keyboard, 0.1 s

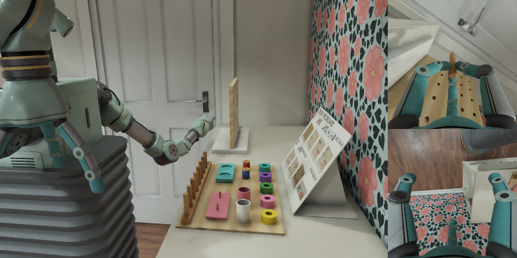R -224 179 408, 0 100 0, 71 0 70, 142, tips 0 -82 147, 71 41 147, -71 41 147. L 67 404 1647, 24 8 97, -85 -46 25, 11, tips 0 14 145, 12 -7 145, -11 -6 145. Base. Camera 530, -1 26 96, 100 5 0

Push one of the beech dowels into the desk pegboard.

L> d2 f2 s2 i3 e3 j2 x11
